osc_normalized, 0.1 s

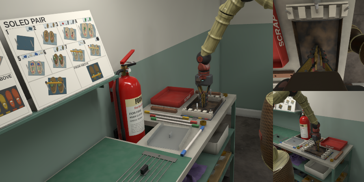R 470 -258 31, 0 0 -100, -95 31 0, 5. Base. Camera 462 1263 645, 25 -91 -32, -97 -23 -9

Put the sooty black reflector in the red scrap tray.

[0.002, -0.001, 0.067, 0.000, 0.000, 0.000, 1.00, 0.000, 0.000, 0.000]
